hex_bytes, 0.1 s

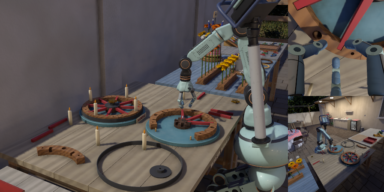R 244 667 1696, 4 100 -1, -98 4 18, 41, tips 0 -28 147, 24 14 146, -25 14 146. Base. Camera 753, 0 34 94, 100 -1 0

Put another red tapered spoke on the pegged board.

6B47B97FC7F680084AB6F800800800800800800800800800800800800
